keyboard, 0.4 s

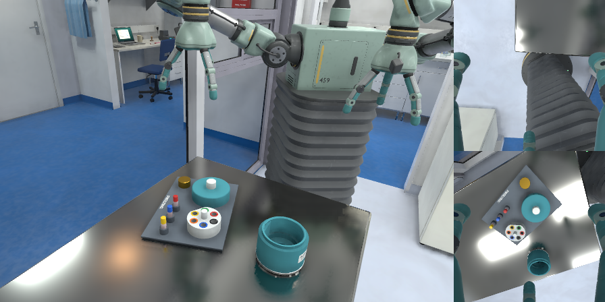R -68 189 733, 0 100 0, 100 0 7, 142, tips 0 -82 147, 71 41 147, -71 41 147. L 380 211 681, 0 100 0, -100 0 -8, 142, tips 0 82 147, 71 -41 147, -71 -41 147. Base. Camera 517, 2 45 89, 100 -5 0

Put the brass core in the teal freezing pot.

R> d1 r1 w1 L> d1 r1 w1 B 16 -22 2.4
